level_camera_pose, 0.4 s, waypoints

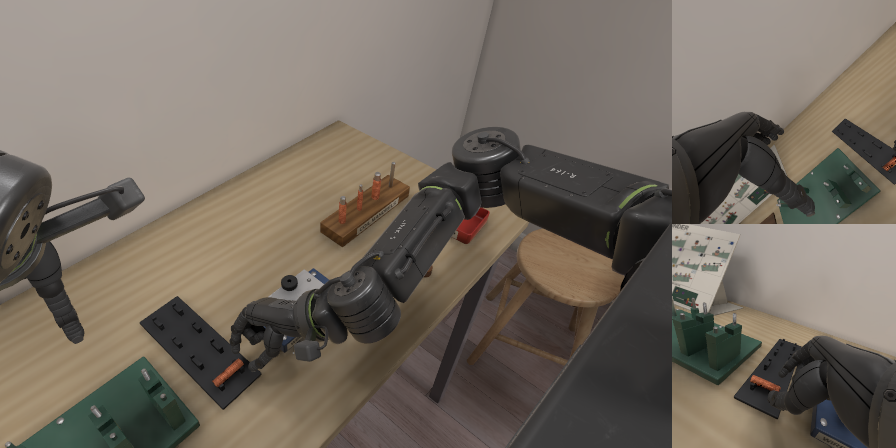R -113 564 326, -44 86 -27, -74 -17 65, 12, tips 12 22 104, 13 56 106, 5 36 62, -9 34 55, -18 33 50. L -242 323 242, 0 100 0, 70 0 -72, 81, tips 13 10 103, 18 -89 104, 3 -90 105, -11 -90 102, -24 -88 86. Camera 620, 1 69 72, 100 -2 0
R472641331456586473426483565012t500500500i500500500m500500500r500500500l500500500 L440581310500600500570500428081t500500500i500500500m500500500r500500500l500500500

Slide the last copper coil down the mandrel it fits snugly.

R466646330456585472426482565011t500501500i499500500m500500499 L439581310500600500570500428081
